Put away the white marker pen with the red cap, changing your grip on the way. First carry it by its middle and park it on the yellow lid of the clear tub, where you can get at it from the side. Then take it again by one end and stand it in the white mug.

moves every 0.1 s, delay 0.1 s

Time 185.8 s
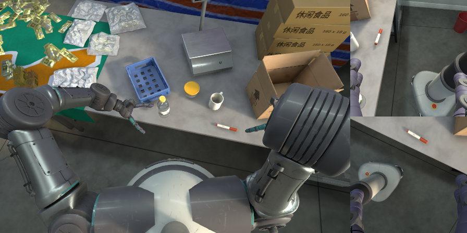C566 R567634301492596525595500531083t500450596i508549597m492549597e540551269 L477652315580558483479501402083t500550596i508451597m492451597e425586288

hold
R500499504500499500500t500504500i500496500m500496500
R500498510500498500500t500507500i500493500m500493500
R501498517501494501500t500510500i500490500m500490500
R501500522502488502500t500511500i500490500m500490500
R501502523503484503500t500509500i500489500m500489500
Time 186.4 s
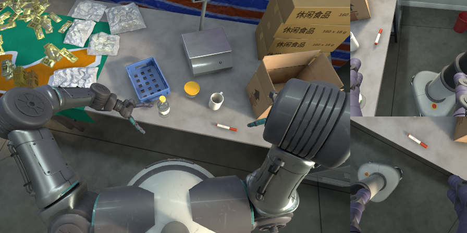C566 R567634307488596526592501540067t500460596i508539597m492539597e543552272 L477652315580558483479501402083t500550596i508451597m492451597e425586289

R501505523503483503500t500507500i500489500m500489500
R502507523503483503500t500505500i500489500m500489500
R501509522503482503500t500505500i500489500m500489500
R501512520503482503500t500506500i500490500m500490500
R501513519503482503500t500507500i500495500m500495500
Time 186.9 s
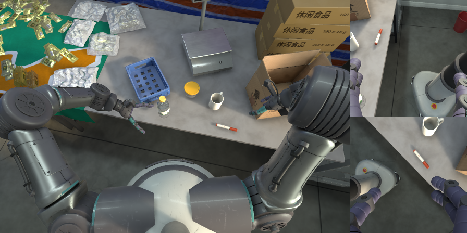C566 R567638319474594524574503567043t500469597i508524597m492524597e555557280 L477652315580558483479501402083t500550596i508451597m492451597e425586289

R501514519503482503500t500508500i500496500m500496500
R501516518503482503500t500508500
R501517517503482504500t500501499i500495499m500495499
R501517517503482504500t500506498i500492498m500492498
R501518516503483503500t500502499i500499499m500499499e511523517
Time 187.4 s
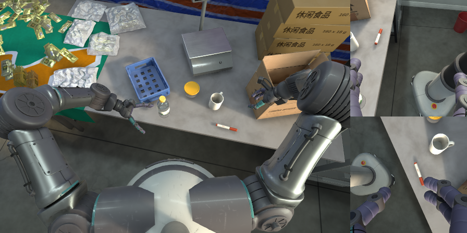C566 R568647329461590518547502588029t500477596i508517596m492517596e565567289 L476652315580558483479501402083t500550596i508451597m492451597e425586289

R501518515503484502500i500502500m500502500e509524517
R500517514503488502500t500500501i500504501m500504501e508522514
R500515511502493502500
R500510507501497501500
R500503503500499500500
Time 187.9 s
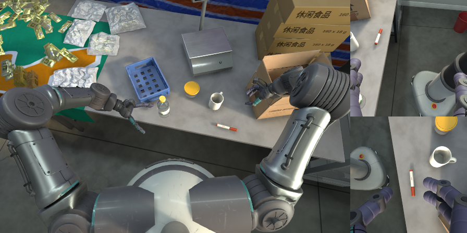C566 R568655336455588514529500596029t500479596i508519597m492519597e568576295 L476652315580558483479501402083t500550596i508451597m492451597e425586288

R500500500
hold
hold
R500501500 L500501499
R500504500e500504500 L500504499e500504500
R500509500e500509500 L500509500e500510500
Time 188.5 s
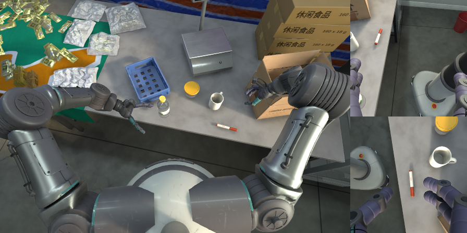C566 R568655336455588514529500596029t500479596i508519597m492519597e569578296 L477652314580558483479501402083t500550596i508451597m492451597e425587289

R500514499e499514500 L500514500e500515500
R500518499e500518500 L500518500e500518500
R500522500e501521501 L500522500e500521501
R500523500e501522501 L500523500e500522501
R500522500e500522501 L500522500e500522501
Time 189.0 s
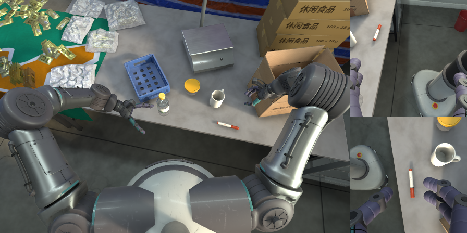C566 R568656336455588514529500596029t500479596i508519597m492519597e569578296 L477653315580558483479501402083t500550596i508451597m492451597e425587289

R500520500e500521500 L500520500e500520500
R500519500e500520500 L500519500e500520500
R500520499e500520500 L500520499e500520500
R500521499e500521500 L500521499e500521500
R500521500e500521500 L500521500e500522500
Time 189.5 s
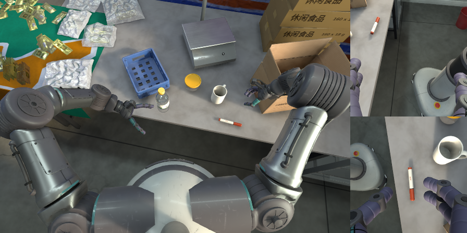C566 R568657336455588514529500596029t500479596i508519597m492519597e569578297 L477654315580558483479501402083t500550596i508451597m492451597e425587289

R500520500e500520500 L500520500e500521500
R500519500e500519500 L500519500e500519500
R500518500e500519500 L500518500e500518500
R500518500e500519499 L500518500e500519500
R500520499e500520500 L500520499e500520500
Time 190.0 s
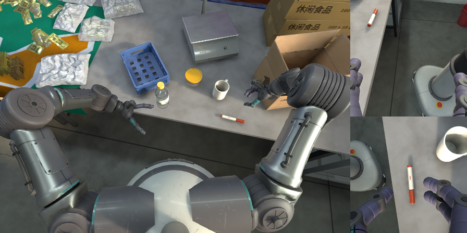C566 R568657336455588513529500596029t500479596i508519597m492519597e569579297 L477654315580558483479501402083t500550596i508451597m492451597e425588289

R500520499e500520500 L500520499e500520500
R500520500e500520500 L500520500e500520500
R500518500e500519500 L500519500e500519500
R500517500e500518500 L500517500e500518500
R500518500e500518500 L500518500e500518500
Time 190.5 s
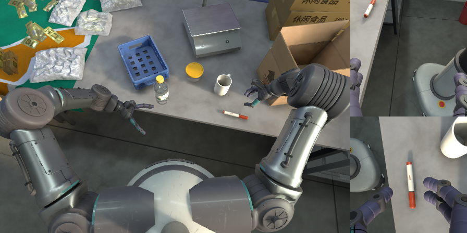C566 R568657336455588513529500596029t500479596i508519597m492519597e569579297 L477654315580558483479501402083t500550596i508451597m492451597e425588289

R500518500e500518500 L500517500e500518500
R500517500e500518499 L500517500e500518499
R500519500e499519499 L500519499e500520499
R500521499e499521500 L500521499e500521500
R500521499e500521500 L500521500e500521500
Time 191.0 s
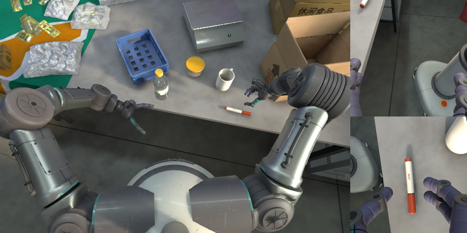C566 R568657336455588514529500596029t500479596i508519597m492519597e569579297 L477653314580558483479501402083t500550596i508451597m492451597e425588289

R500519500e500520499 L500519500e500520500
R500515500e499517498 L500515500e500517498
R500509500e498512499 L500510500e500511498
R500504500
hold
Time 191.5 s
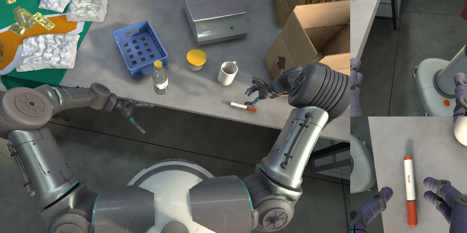C566 R568655336455588513529500596029t500479596i508519597m492519597e568577296 L477652315580558483479501402083t500550596i508451597m492451597e425586288

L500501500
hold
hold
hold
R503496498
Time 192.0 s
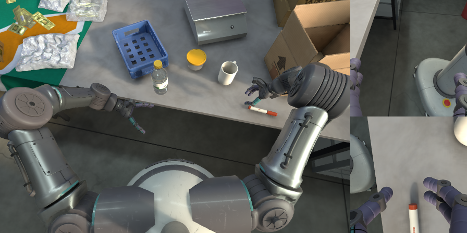C566 R568655336455588514529500596029t500479596i508519597m492519597e568577296 L477652315580558483479501402083t500550596i508451597m492451597e425586289

R509491497
R520487494
R529489492
R532504491
R529519492
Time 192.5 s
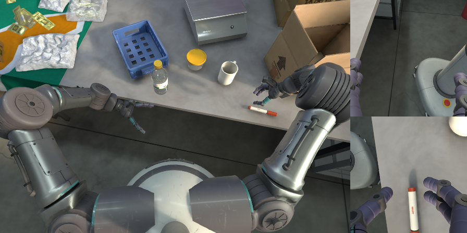C566 R577651333455588514529500596029t500479596i508519597m492519597e574577293 L477652315580558483479501402083t500550596i508451597m492451597e425586289

R520521494
R511515497
R504508499
hold
hold
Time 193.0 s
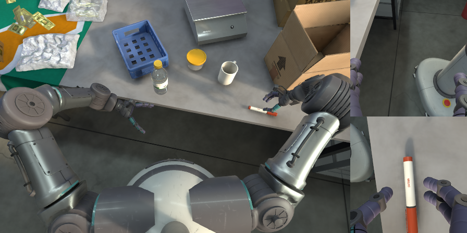C566 R585659331455588513529500596029t500479596i508519597m492519597e578583294 L477652315580558483479501402083t500550596i508451597m492451597e425586289

hold
R503503499
R505508498
R505516498
R504521499
R503520499
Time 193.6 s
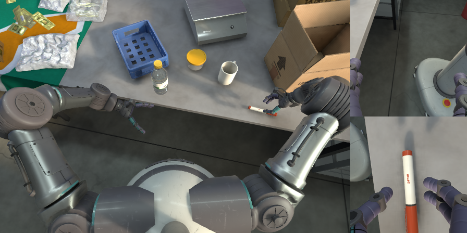C566 R587662331455588513529500596029t500479596i508519597m492519597e580586294 L477652315580558483479501402083t500550596i508451597m492451597e425586289

R501516499
R500510500
R500505500
hold
hold
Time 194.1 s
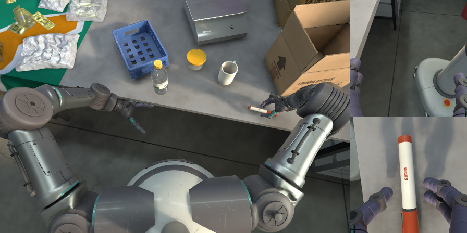C566 R587670331455588513529500596029t500479596i508519597m492519597e581592295 L477652315580558483479501402083t500550596i508451597m492451597e425586289

R500501500t500502500i500498500m500498500
Rt500506500i500495500m500495500
Rt500509500i500495500m500494500
Rt500506500i500495500m500495500
R499501499t500506500i500495500m500495500
Ri500495500m500495500
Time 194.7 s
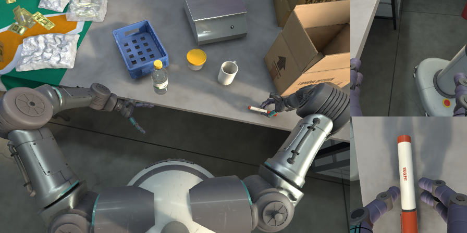C566 R587670331455588514529500596016t500487596i508514597m492516597e582592295 L477652315580558483479501402083t500550596i508451597m492451597e425586289

Ri500496500m500495500
Rm500495500
Rt500503499i500498499m500498500
R499498500t500508497i500494498m500495499
R498493500500501500500
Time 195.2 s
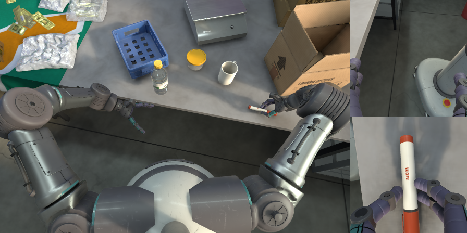C566 R587670331455588514529500596009t500490596i508510597m492512597e581592295 L477652315580558483479501402083t500550596i508451597m492451597e425586289

R495482501500502500500t500508497i500494498m500494498
R491472502500505501500t500506498
R487467505501510501500t500505498i500497499
R484467509501516501500t500504499m500497499e483470494
R481470512501519501500
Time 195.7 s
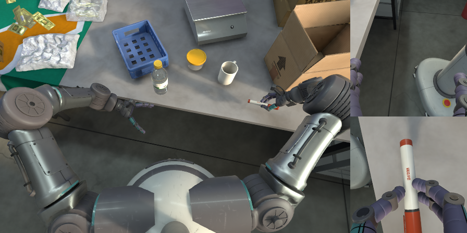C566 R582657333456588520540499592007t500492596i508509596m492512597e579582293 L477652315580558483479501402083t500550596i508451597m492451597e425586289

R479474513501519501500t500504499
R478477515501519501500t500503499i500498500
R477480517501519501500i500499500m500498499
R476482519501519501500t500502499
R475484519502519501500
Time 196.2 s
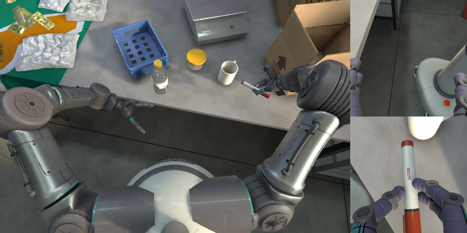C566 R570643342466586537572499569008t500491596i508509597m492513597e565568291 L477652315580558483479501402083t500550596i508451597m492451597e425586288

R474487520502519501500t500501499i500501500m500499499
R474489521501519501500m500499500
R474491522501519501500
R473492522502519501500t500504499i500497499m500496499
R473494523501519501500i500496499m500495499
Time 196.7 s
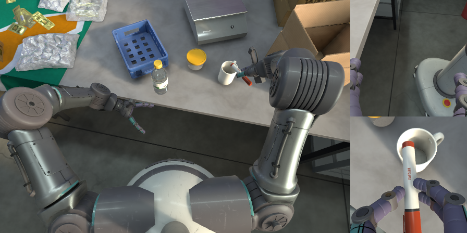C566 R557638353479585548591499542009t500491596i508510597m492513597e552566292 L477652315580558483479501402083t500550596i508451597m492451597e425586288

R473495524501519501500m500495498
R468498529501515501500
R462501534501510501500m500496499
R459506537501506501500i500499500m500497500e475533516
R460511537t500503499i500501500m500498500e486539518
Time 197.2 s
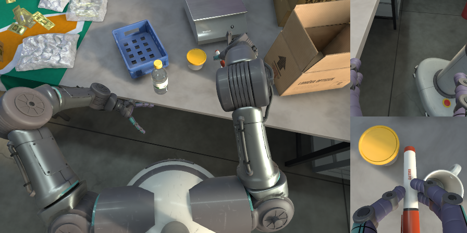C566 R537638371491584554599500516007t500492596i508507596m492512597e530578299 L477652315580558483479501402083t500550596i508451597m492451597e425586288

R465518534t500502499
R470524529m500498499
R480524518t500501500
R490519508
R497509503
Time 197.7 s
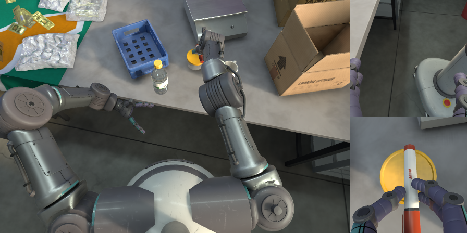C566 R524649383491584554599500516008t500491596i508508596m492513597e528599306 L477652315580558483479501402083t500550596i508451597m492451597e425586288

R500502501
Rt500501499m500499500
hold
hold
hold
